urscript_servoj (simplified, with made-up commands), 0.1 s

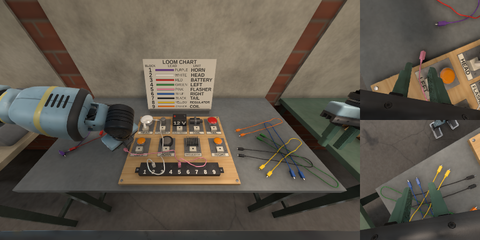R joints 148 75 -119 98 109 -106 40, 395 -466 233, -28 8 -96, 30 96 0, 30. L joints 130 38 -119 119 72 -87 -42, 472 242 125, 27 37 -89, 82 -57 1, 28. Torso joints 431. Base. Head 0 45. Camera 182 0 544, 71 0 -70, 0 -100 0
right: servoj([2.5765, 1.3097, -2.0781, 1.7136, 1.9098, -1.8476, 0.7004])
right: rq_move(186)
left: servoj([2.2726, 0.6594, -2.0856, 2.0849, 1.2608, -1.5098, -0.7326])
left: rq_move(190)
set_torso([0.431])
set_base([0.000, 0.000, 0.0000])
set_head([0.0000, 0.7783])

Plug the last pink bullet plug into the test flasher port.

right: servoj([2.5779, 1.3103, -2.0774, 1.7134, 1.9097, -1.8489, 0.6999])
left: servoj([2.2154, 0.6548, -2.1090, 2.0625, 1.2293, -1.3967, -0.7882])
